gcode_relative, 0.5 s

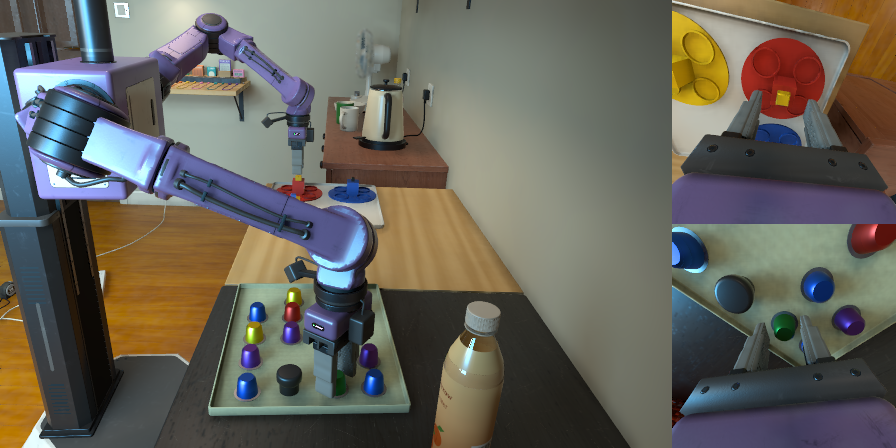R 515 -547 28, 0 0 -100, 61 79 0, 42. L 462 297 86, 0 0 -100, 7 100 0, 56. Base. Camera 457 -1099 490, 8 92 -38, 100 -7 3

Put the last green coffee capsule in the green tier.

T1 G91 G1 X-0.9 Y0.5 Z0.0 A0.4 B-0.3 C0.0 S24.2
